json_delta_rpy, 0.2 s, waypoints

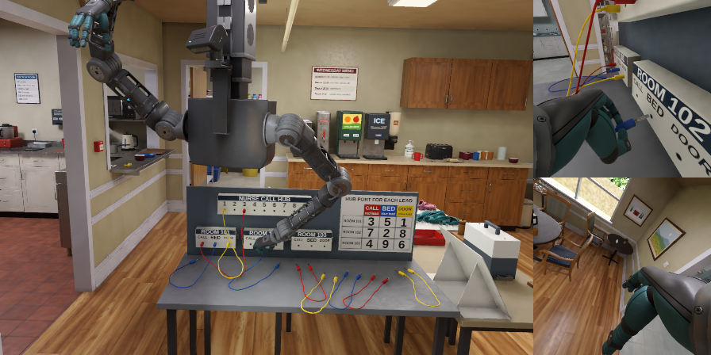R 470 -252 955, 0 0 -100, 100 0 0, 96, tips 15 -12 123, 21 106 124, 4 106 125, -13 107 122. L -283 73 67, -49 -12 -87, -25 97 1, 2, tips 19 -35 106, 19 -59 107, 7 -46 62, -10 -43 56. Base. Camera 1507 545 812, -95 -25 -19, -26 97 3

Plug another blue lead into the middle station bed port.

{"right": {"position": {"x": -0.3, "y": 0.1, "z": -0.2}}, "left": {"position": {"x": -5.0, "y": -0.1, "z": -4.0}, "grip": 0.00, "thumb": {"thumb_x": 1.2, "thumb_y": -8.3, "thumb_z": -4.1}, "index": {"index_x": 1.6, "index_y": 9.0, "index_z": -5.1}, "middle": {"middle_x": 0.0, "middle_y": 0.0, "middle_z": -0.8}, "ring": {"ring_x": 0.0, "ring_y": 0.0, "ring_z": 0.1}}}
